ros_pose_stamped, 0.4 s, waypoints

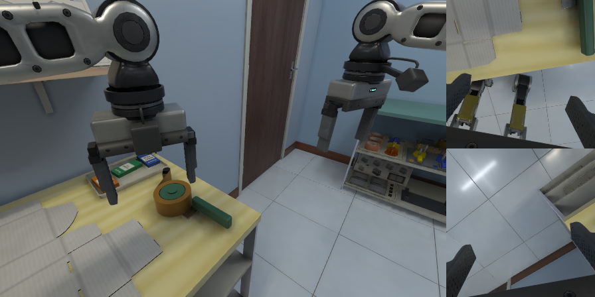R 355 -431 254, 0 0 -100, 0 100 0, 110. L 400 -50 233, 0 0 -100, 0 -100 0, 110. Base. Head -25 27. Camera 123 -39 430, 80 -38 -46, -43 -90 0
right_pose: {position: {x: 0.3555, y: -0.4309, z: 0.2542}, orientation: {x: 0.000, y: -1.000, z: 0.000, w: 0.001}}
right_gripper: {position: 0.1100}
left_pose: {position: {x: 0.4003, y: -0.0495, z: 0.2334}, orientation: {x: 1.000, y: 0.001, z: 0.000, w: 0.000}}
left_gripper: {position: 0.1100}
base: {forward: 0.0000, left: 0.0000, turn_left: 0.000}
head: {pan: -0.444, tilt: 0.480}

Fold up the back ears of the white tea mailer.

right_pose: {position: {x: 0.3553, y: -0.4309, z: 0.2543}, orientation: {x: 0.000, y: -1.000, z: 0.000, w: 0.000}}
left_pose: {position: {x: 0.4002, y: -0.0495, z: 0.2335}, orientation: {x: 1.000, y: 0.001, z: 0.000, w: 0.000}}
base: {forward: 0.0000, left: 0.0000, turn_left: 0.224}
